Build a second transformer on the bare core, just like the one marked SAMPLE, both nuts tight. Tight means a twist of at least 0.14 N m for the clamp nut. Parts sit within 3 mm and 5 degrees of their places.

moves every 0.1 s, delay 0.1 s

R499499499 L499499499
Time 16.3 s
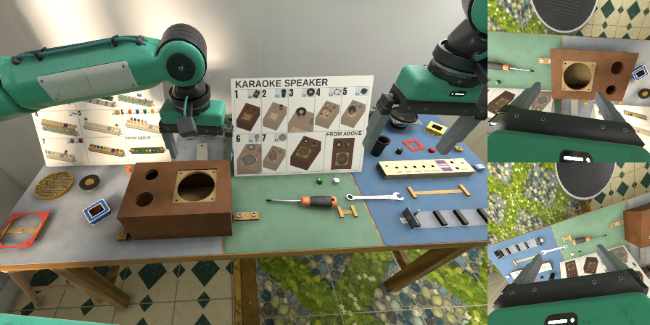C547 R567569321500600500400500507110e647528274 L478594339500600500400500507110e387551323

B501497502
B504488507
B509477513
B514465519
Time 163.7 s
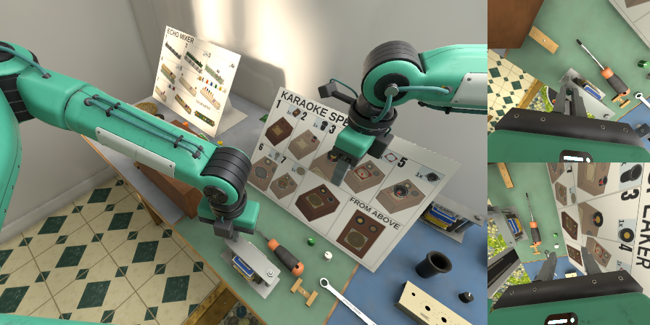C547 R552595328500600500569500573049e636529291 L494628309500600500593500464012e408546332

L499499499500557500500
L499499499500557500500e500496500
L499499499500554500500
L499499499500541500500
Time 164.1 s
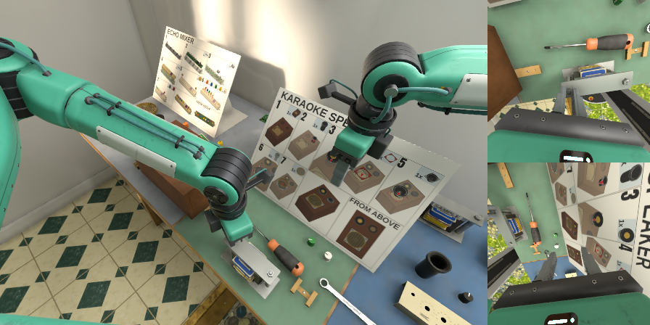C547 R552596328500600500569500573049e636529291 L494629309500600500536500407012e409545332

L499499499500526500500
L499499499500512500500
L499499499500504500500
hold
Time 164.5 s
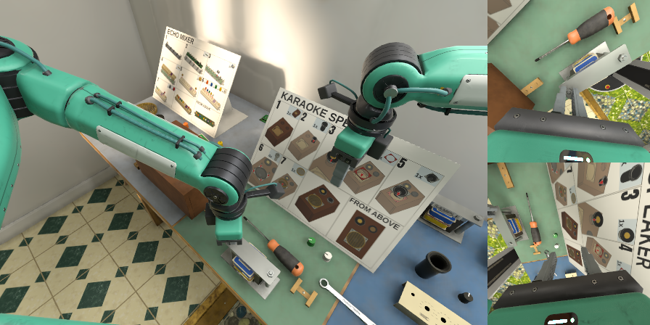C547 R552596328500600500569500573049e636529291 L494629309500600500504500400012e409544332

hold
L499499499500494500510
L499499499500485500509
L499499499500469500500e498500500
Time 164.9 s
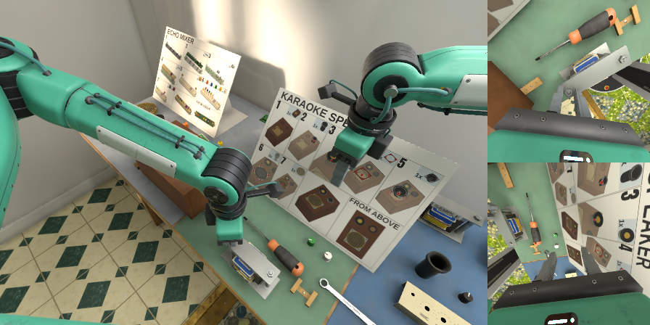C547 R552596328500600500569500573049e636529291 L494629309500600500510500400022e409544332

L500500499500453500500
L500500499500445500500
L500500499500443500500e499503500
L499499499500443500500
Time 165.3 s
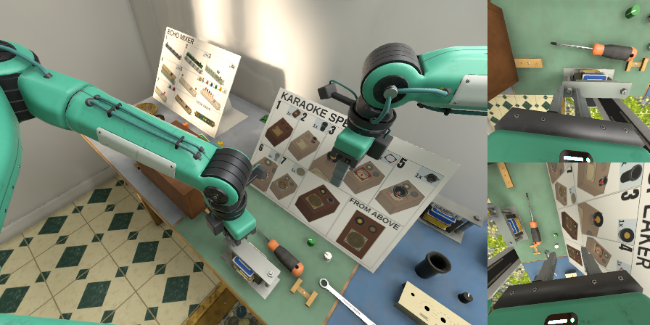C547 R552596328500600500569500573049e636529291 L494629309500600499570499428021e409546333

L499499499500443500500
L499499499500444500500
L500499499500444500500e500503500
L500499499500443500500
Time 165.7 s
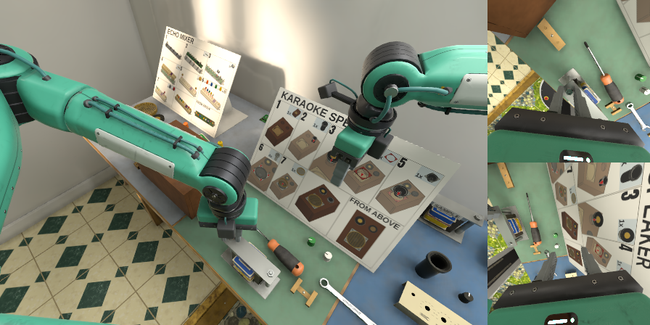C547 R552596328500600500569500573049e637529291 L493629309500600500600500503021e408547332

L500500499500443501500
L499500499500443501500e498504501
L499500499500443500500
L500499499500443500500
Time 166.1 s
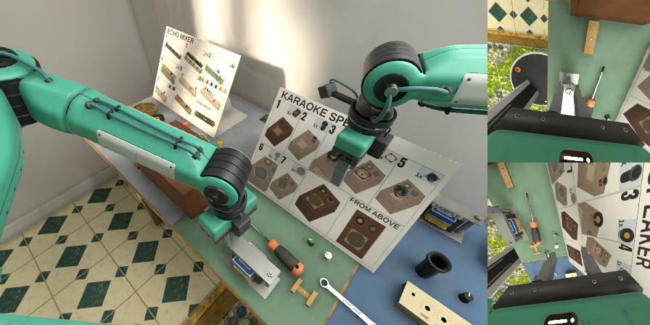C547 R552595328500600500569500573049e636529291 L493629309500600500565500576021e408548333

L500499499500443500500e500505500
L500499499500444500500
L499499499500444500500
L499499499500443500500e497504500
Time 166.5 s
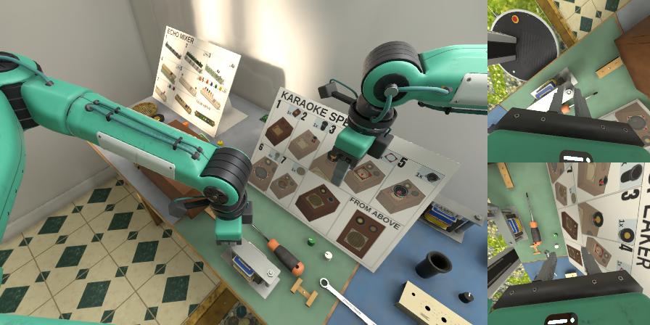C547 R552595328500600500569500573049e636529291 L494628309500600500487500599021e407550333

L499500499500443500500
L500500499500443500500
L500500499500443500500e499506500
L500499500500443499500
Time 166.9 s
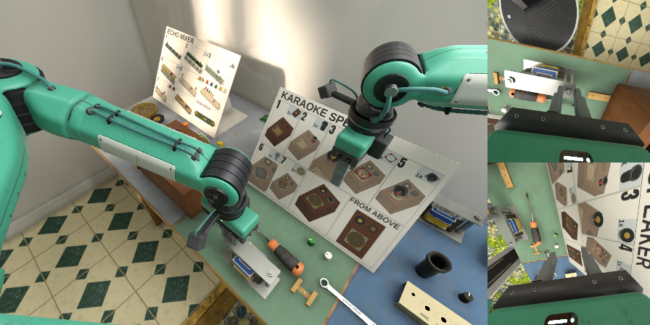C547 R552595328500600500569500573049e636529291 L494629309500600500418500557021e407552333

L499499499500444499500
L499499499500444500500e497505500
L499499499500446500500
L500500499500458500500
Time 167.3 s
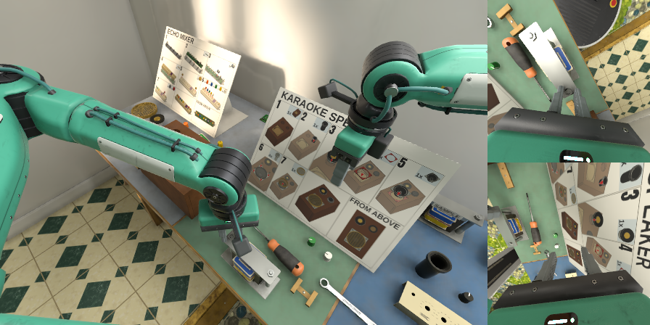C547 R552596328500600500569500573049e637529291 L494629309500600500402500479021e406555332

L500500499500474500487
L500500499500493500500e500500500
L499500499500510500500
L499500499500531500500
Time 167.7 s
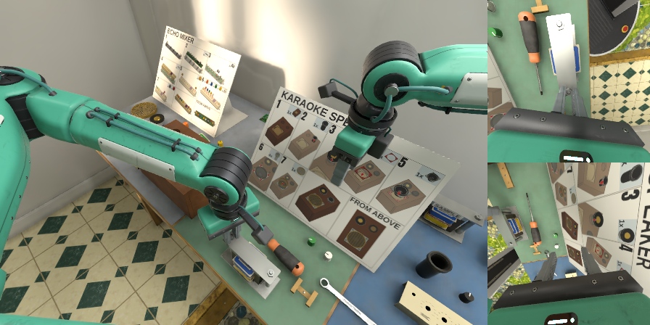C547 R552595328500600500569500573049e637528291 L494628309500600500412500452012e406555333

L499500499500548500500e501495500
L499500499500556500496
L499500499500557500500e502494500
L499500499500556500500
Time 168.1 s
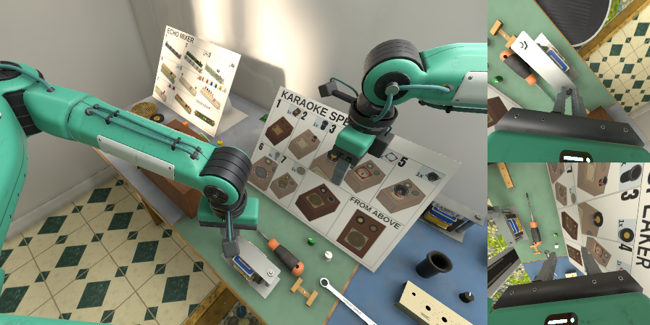C547 R552595328500600500569500573049e636529291 L494628309500600500402500518012e406553333

L499500499500556500500e501494500
L499500499500557500500
L499500499500557500500
L499500499501557500500e502495500
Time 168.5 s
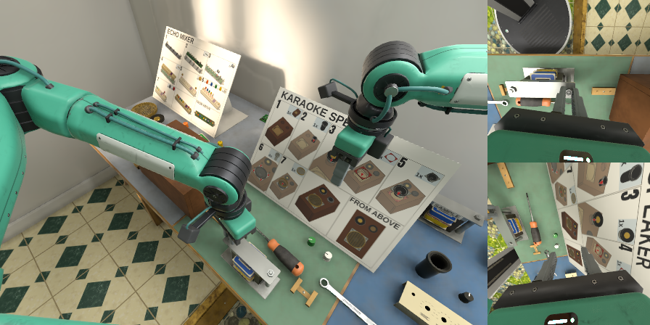C547 R552595328500600500569500573049e636529291 L494629309500600499439501579012e407551333

L499500499501557500500
L499500499500557500500
L499500499500557500500e502495500
L499500499500557500500
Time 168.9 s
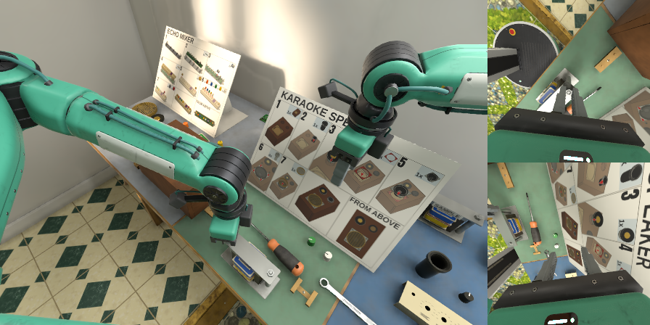C547 R552595328500600500569500573049e636529291 L493629309500600499527501596012e407550332

L499500499501557500500
L499500499501556500500
L499499499500556500500e501495500
L499499499500557500500
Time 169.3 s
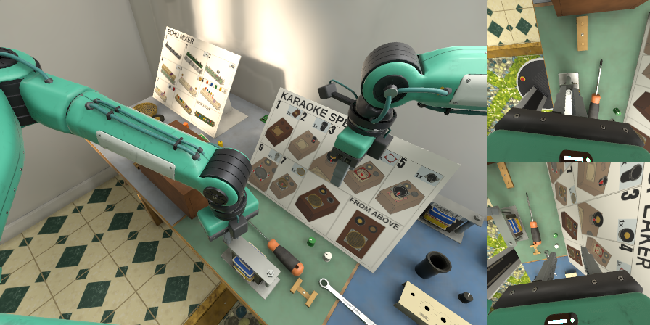C547 R552596328500600500569500573049e636529291 L494629309500600500589500545012e408548333

L499499499500557500500
L499499499500557500500e500495500
L499499499500557499500
L499499499501557499500
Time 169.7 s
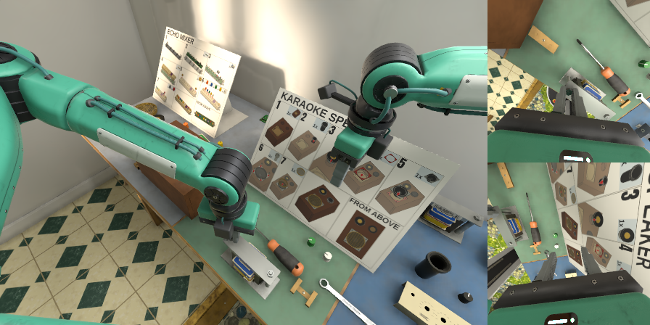C547 R552596328500600500569500573049e636529291 L494629309500600499593500464012e408546333

L499499499501557500500e500495500
L499499499500557500500
L499499499500554500500
L499499499500541500500e500497500
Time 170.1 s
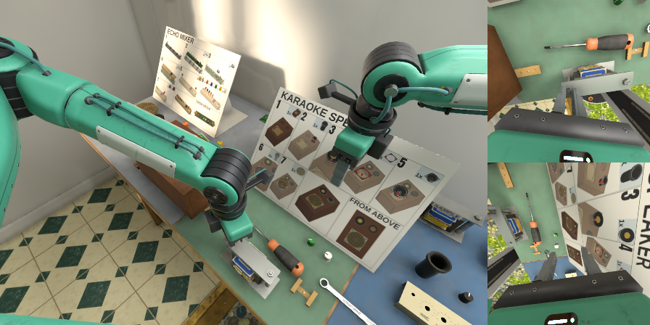C547 R552596328500600500569500573049e636529291 L494629309500600500536500407012e409544332

L499499499500526500500
L499499499500513500500
hold
hold
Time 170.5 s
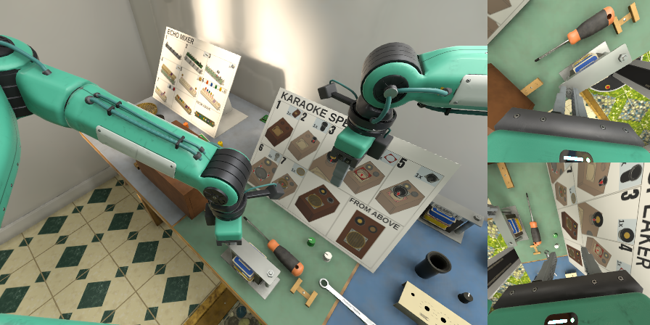C547 R552596328500600500569500573049e636529291 L494629309500600500503500400012e409544332

L499499499500494500510
L499499499500485500509
L499499499500468500500
L500500499500453500500e500502500
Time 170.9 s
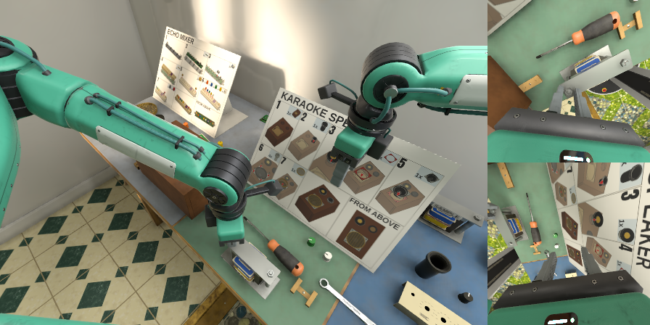C547 R552596328500600500569500573049e636529291 L493629309500600500519500402022e409544332

L500500499500445500500
L500499499500444500500
L499499499500443500500
L499500499500443500500e500503500
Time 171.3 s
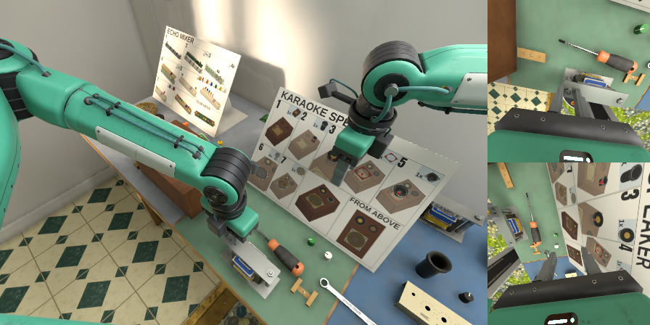C547 R552595328500600500569500573049e636529291 L494629309500600500583500444021e409545332

L499500499500443500500
L500499499500444500500
L500499499500443500500
L500499500500443500500e501503500
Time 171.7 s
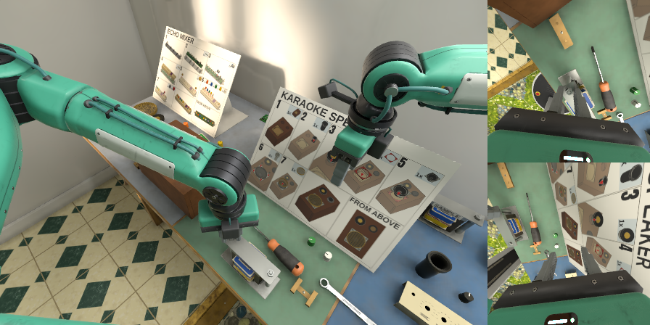C547 R552595328500600500569500573049e636529291 L494629309500600500597500524021e408547332

L499500499500443500500
L499500499500443500500
L500500499499444500500e499506500
L500499499499444500500
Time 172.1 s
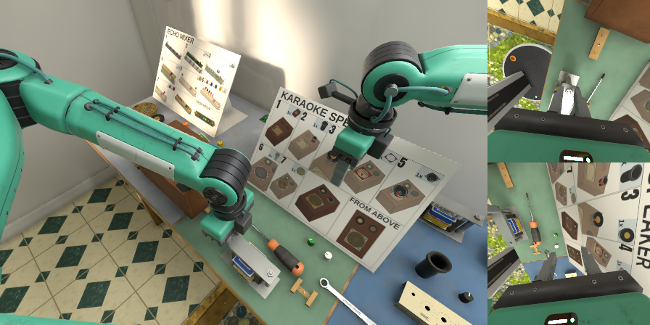C547 R552595328500600500569500573049e636529291 L493629309500600500547500588021e407549333

L500499499500443500500
L499499499500443500500e497503500
L499499499500443500500
L499499499500443500500
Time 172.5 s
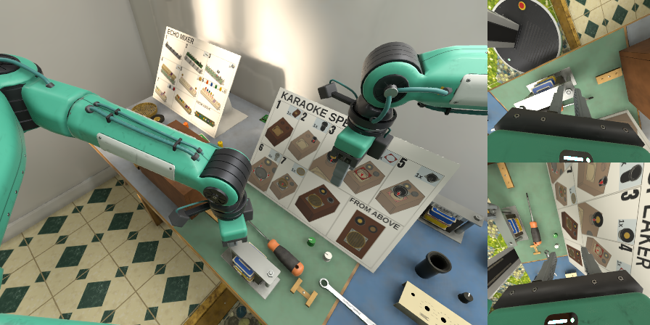C547 R552596328500600500569500573049e636530291 L494629309500600500467500594021e407551333

L500500499500444500500
L500500499500444500500e499505500
L500500499500443500500
L499499499500443500500
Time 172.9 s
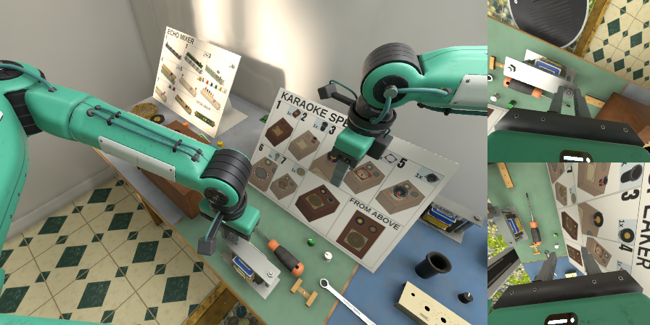C547 R552596328500600500569500573049e637529291 L494629309500600500408500539021e407553333

L499499499500443500500e496505500
L499499499500446500500
L500499499500459500500
L500500499500475499487
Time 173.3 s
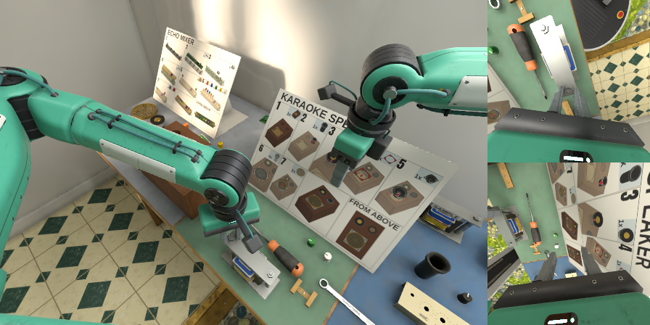C547 R552596328500600500569500573049e637530291 L494630309500600500405500469021e406556333

L500500499500493499500
L499500499500510500500
L499500499500531500500e501493500
L499500499500547500496
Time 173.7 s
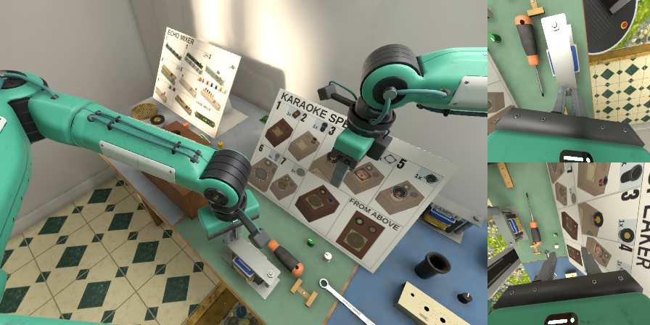C547 R552596328500600500569500573049e637529291 L494630309500600500408500460012e406557332

L499500499500555500500
L499500499500557500500
L499500499501557500500e503495500
L499500499501557500500
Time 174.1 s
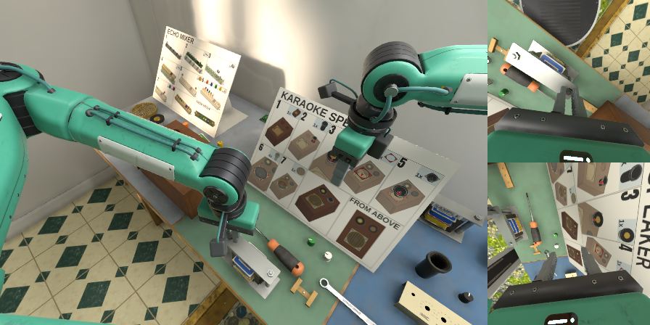C547 R552595328500600500569500573049e636529291 L494629309500600499407501538012e406554332

L499500499500557500500e502493500
L499500499500556500500
L499500499500557500500
L499500499501557500500
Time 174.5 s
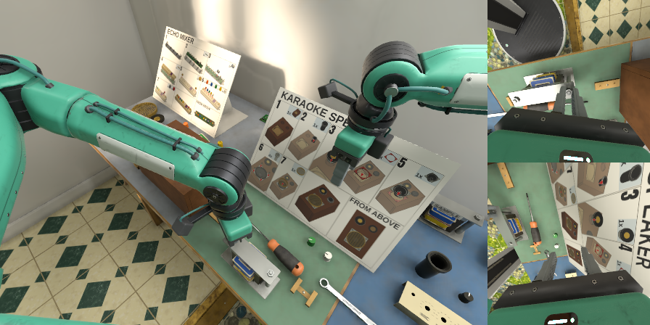C547 R552595328500600500569500573049e636529291 L494629309500600499466501594012e407551333

L499500499501556500500e503495500
L499500499501557500500
L499500499500557500500
L499500499500556500500e502494500
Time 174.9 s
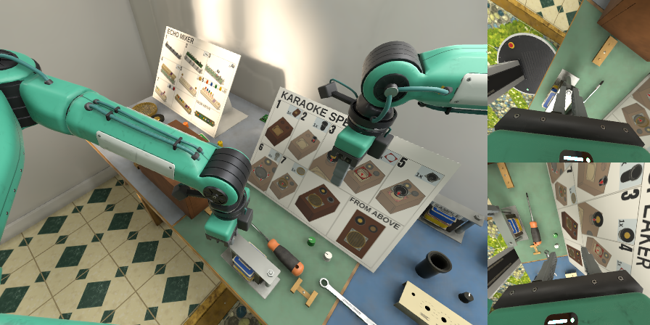C547 R552595328500600500569500573049e636529291 L493629309500600500547500588012e407549333

L499500499500557500500
L499500499501557500500
L499499499501556500500
L499499499500557500500e501495500
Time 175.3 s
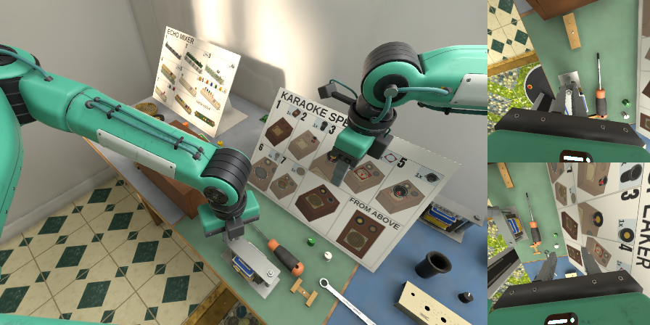C547 R552596328500600500569500573049e636529291 L493629309500600500597500525012e408547333

L499499499500557500500
L499499499500557500500
L499499499500557500500e500495500
L499499499500557499500
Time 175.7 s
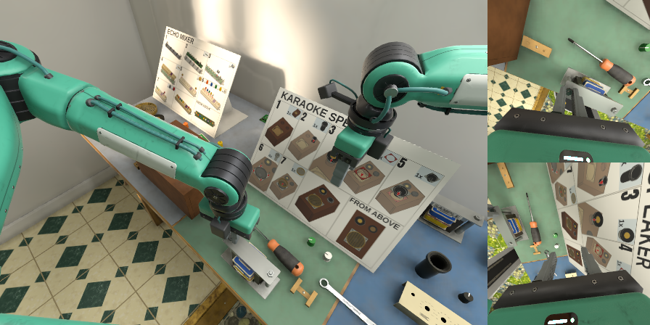C547 R552596328500600500569500573049e636529291 L494629309500600500584500445012e409546333

L499499499500556499500
L499499499500554500500e500496500
L499499499500542500500
L499499499500526500500
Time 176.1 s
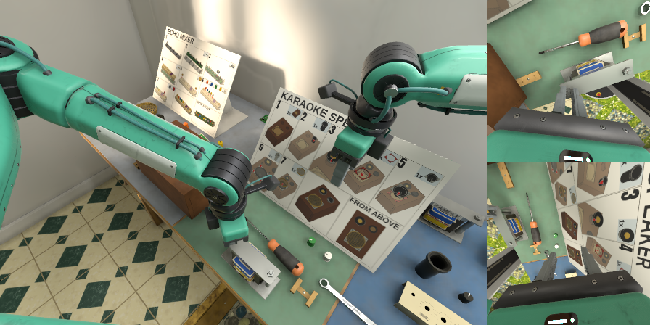C547 R552596328500600500569500573049e636529291 L494629309500600499520499402012e409544332

L499499499500512500500
hold
hold
L499499499500494500510
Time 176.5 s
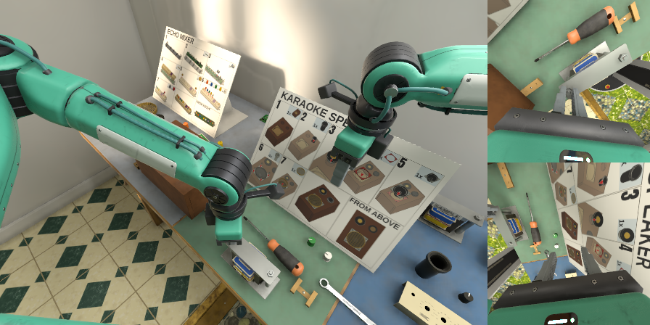C547 R552596328500600500569500573049e636529291 L494629309500600499504499400012e409544332

L499499499500486500509
L499499499501469500500
L500500499501453500500e501502500
L500500499500445500500
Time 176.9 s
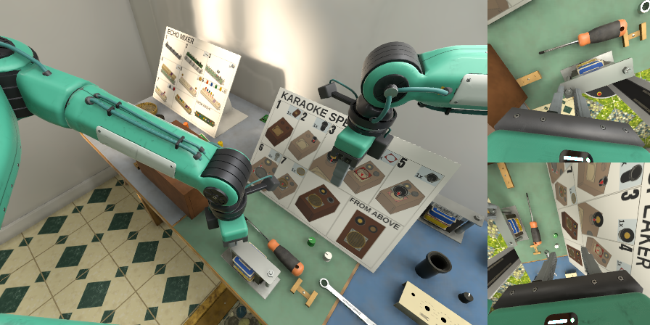C547 R552596328500600500569500573049e637529291 L493629309500600500535500406021e409544332

L500499499500443500500
L499499499500443500500e499503500
L499500499500443500500
L499500499500443500500
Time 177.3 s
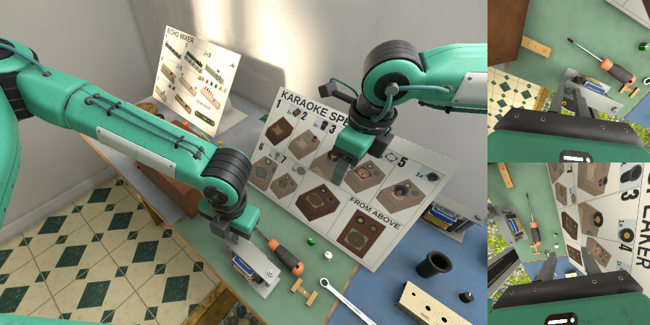C547 R552595328500600500569500573049e636529291 L494629309500600500589500454021e409545332

L500500499500443500500
L500499499500444500500e500503500
L500499499500444500500
L499499499500443500500
